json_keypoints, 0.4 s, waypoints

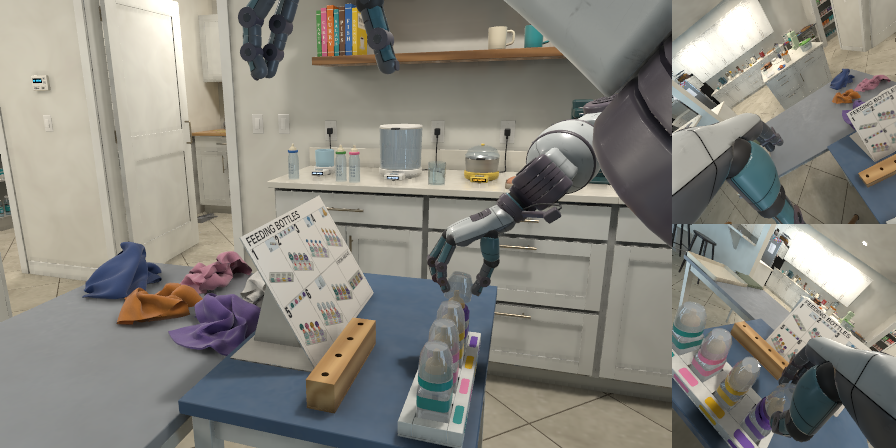R 580 -216 154, 15 -1 -99, 97 21 15, 42, tips 21 25 153, 30 87 154, 6 88 154. L 716 213 568, 0 0 -100, -100 0 0, 119, tips 22 14 152, 30 -130 154, 6 -130 154. Base. Camera 529 785 535, 29 -93 -25, -96 -29 -2
{"right": {"points": [561.5, -214.9, 273.1, 549.8, -222.2, 150.0, 609.4, -209.1, 159.0], "thumb": [21.4, 25.3, 153.0], "index": [29.8, 86.7, 154.3], "middle": [6.1, 88.1, 154.5]}, "left": {"points": [715.7, 212.8, 687.7, 646.1, 212.8, 567.7, 785.1, 212.9, 567.6], "thumb": [21.6, 13.5, 151.9], "index": [29.9, -129.7, 153.6], "middle": [5.8, -130.2, 154.5]}, "base": [0.0, 0.0, 0.000]}

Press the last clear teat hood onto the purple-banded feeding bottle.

{"right": {"points": [560.4, -215.1, 261.0, 556.1, -220.9, 138.9, 601.2, -211.0, 145.8], "thumb": [22.4, 43.6, 150.0], "index": [29.3, 75.6, 151.5], "middle": [5.7, 81.0, 152.4]}, "left": {"points": [715.5, 213.0, 687.8, 645.9, 212.9, 567.9, 784.9, 213.0, 567.8]}, "base": [0.2, -0.1, 0.000]}
